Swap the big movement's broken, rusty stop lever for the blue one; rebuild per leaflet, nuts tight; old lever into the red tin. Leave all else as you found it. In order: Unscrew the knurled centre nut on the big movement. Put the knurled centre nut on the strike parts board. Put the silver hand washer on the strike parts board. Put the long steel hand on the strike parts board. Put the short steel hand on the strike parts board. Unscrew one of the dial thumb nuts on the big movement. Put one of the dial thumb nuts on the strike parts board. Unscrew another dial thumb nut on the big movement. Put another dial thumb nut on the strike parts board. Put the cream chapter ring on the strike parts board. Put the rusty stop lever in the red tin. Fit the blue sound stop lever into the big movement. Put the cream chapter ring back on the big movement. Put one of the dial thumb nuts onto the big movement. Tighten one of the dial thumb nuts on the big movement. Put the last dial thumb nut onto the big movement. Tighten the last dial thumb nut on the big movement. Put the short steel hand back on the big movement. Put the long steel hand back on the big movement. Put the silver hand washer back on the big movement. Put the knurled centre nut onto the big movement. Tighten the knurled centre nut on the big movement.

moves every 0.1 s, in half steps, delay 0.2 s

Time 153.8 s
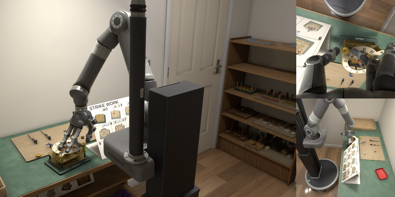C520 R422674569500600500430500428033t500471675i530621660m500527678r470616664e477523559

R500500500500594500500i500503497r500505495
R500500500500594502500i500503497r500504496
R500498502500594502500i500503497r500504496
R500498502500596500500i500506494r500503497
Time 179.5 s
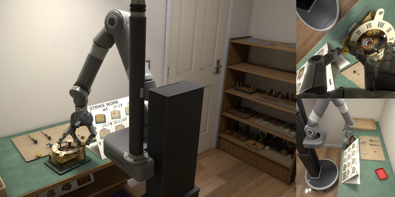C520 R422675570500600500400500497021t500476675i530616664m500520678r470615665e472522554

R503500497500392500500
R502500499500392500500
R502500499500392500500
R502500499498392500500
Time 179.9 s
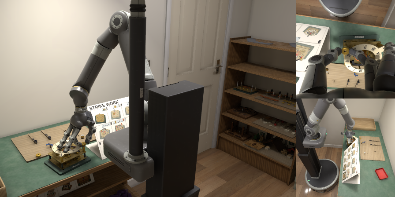C520 R422675569500600500436500424020t500476675i530616664m500520678r470615665e477523560

R502500499500392500500
R502500499500394500500i500503497r500502499
R502500499500400500500
R500498500500438500500i500504496m500491497
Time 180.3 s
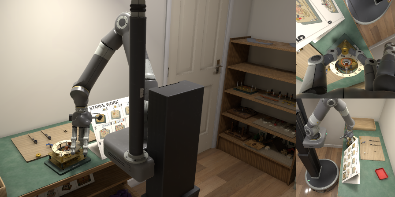C520 R423675569500600500514500401020t500475675i530616664m500519677r470615665e481526567

Ri500505496r500502498
R500496498r500503498
R500494498i500503498r500504497
hold
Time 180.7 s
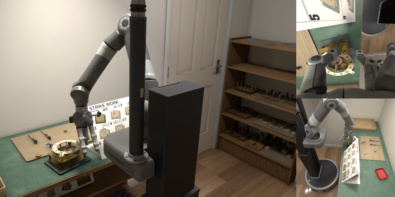C520 R423674569500600500550500413020t500475675i530622659m500519677r470617664e484528571

R502498500
hold
hold
R500486498
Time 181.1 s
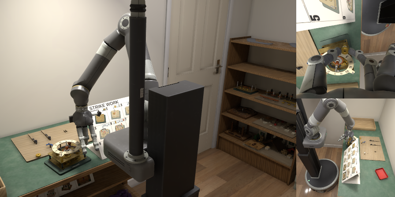C520 R423674569500600500549500413020t500475675i530624658m500518677r470620661e484527570

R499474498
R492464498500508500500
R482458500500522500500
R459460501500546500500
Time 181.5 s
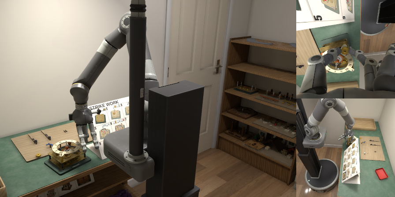C520 R423670569500600500548500412020t500475675i530624658m500518677r470620661e486526569

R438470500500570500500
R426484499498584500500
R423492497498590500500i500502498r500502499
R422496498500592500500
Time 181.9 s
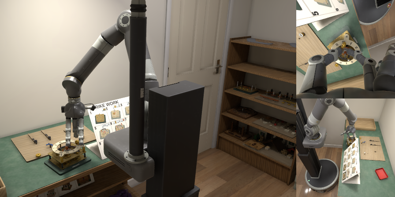C520 R412662569500600500508500400009t500479674i530624658m500512675r470620661e484523564

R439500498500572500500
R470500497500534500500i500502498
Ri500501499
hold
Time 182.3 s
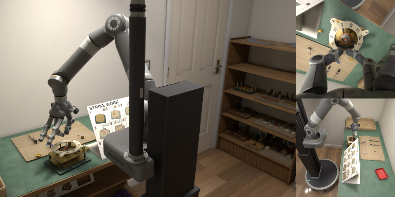C520 R397662568501600499451500413006t500481674i530625656m500510675r470621661e472527563

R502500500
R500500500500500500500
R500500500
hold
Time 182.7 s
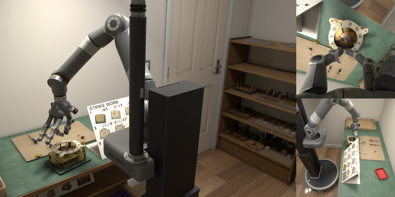C520 R398662568500600499451500413006t500481674i530626655m500510675r470621661e471527562

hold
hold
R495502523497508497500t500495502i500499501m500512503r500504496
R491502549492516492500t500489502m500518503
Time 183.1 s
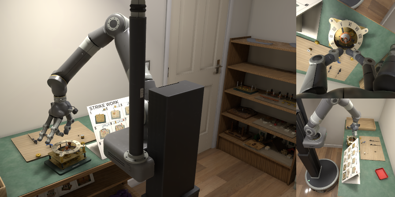C520 R398662568500600499450500413006t500481674i530626655m500510675r470621661e471527562

R486506571488522491500t500489502m500516503r500504496
R485510581486528491500i500499501r500505496
R489514590482534488500r500503497
R494522599480538487500r500503497
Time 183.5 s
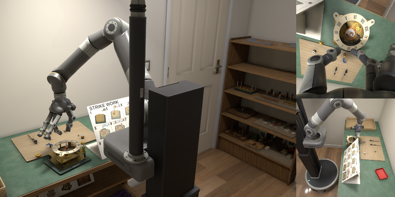C520 R395663580505600492439497421031t500472675i530625656m500526678r470621660e469532569

R501536601478542491500
R515546594477546493500
R534558576481544494500
R547566556484542496500
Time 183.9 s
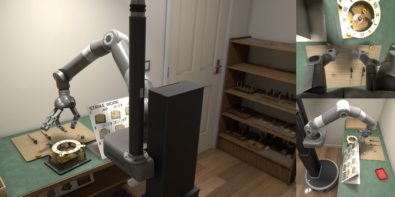C520 R395669601509596474418492444034t500470676i530625657m500528678r470625657e465547583

R551566538486536497500
R551560528490530500500
R541550520492524500500
R532536513494518501500
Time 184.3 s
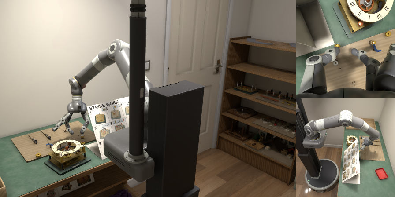C520 R405682612502592460404490472035t500470676i530625657m500528678r470625657e469560595

R517520508498510500500
hold
hold
R502510490
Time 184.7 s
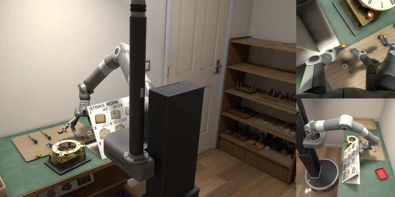C520 R410689615497590456402489484035t500470676i530625657m500528678r470625657e474565599

R506522483
R506526481500502502500
R503526486
R502524492500500500500
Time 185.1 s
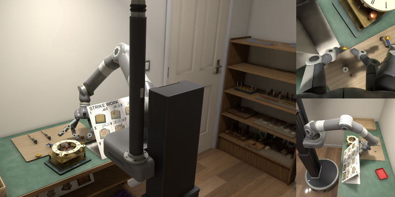C520 R411692612497590457402489484035t500470676i530625657m500528678r470625657e474565599

R501520496
hold
R500502500
hold
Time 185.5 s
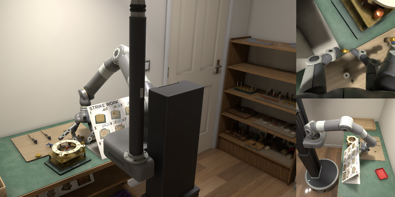C520 R411697610497590457402489484034t500470676i530625657m500528678r470625657e474568600

hold
Rt500504500m500495500
hold
Rt500505500m500495500
Rt500504500m500495500
Rt500504500m500495500
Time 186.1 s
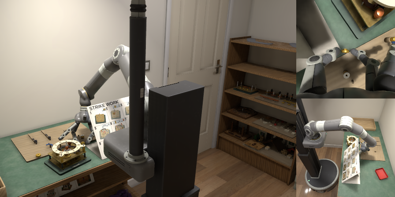C520 R411697611497590457402489484029t500472676i530625657m500525678r470625657e474568600

Rt500504500m500494500
Rt500504500
Rt500499500m500493499
Rm500493499
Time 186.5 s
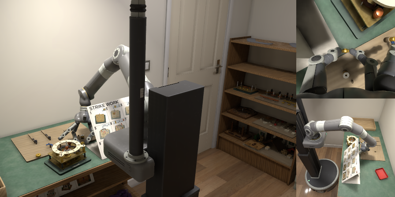C520 R411697611497590457402489484022t500476676i530625657m500522679r470625657e474568600

Rt500501500m500497499
Rt500505499i500498502m500493497r500498502
Rt500508498i500494505m500489496r500493506
Rt500505499i500493506m500491497
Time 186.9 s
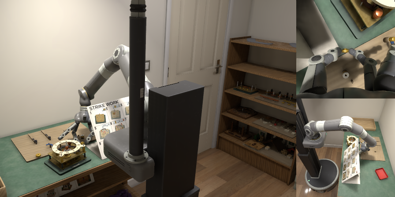C520 R411697610496590457402488484020t500476676i530625657m500520679r470625657e474568600

Ri500493506r500492506
Ri500492506r500492506
Ri500495504r500492506
Rr500492505
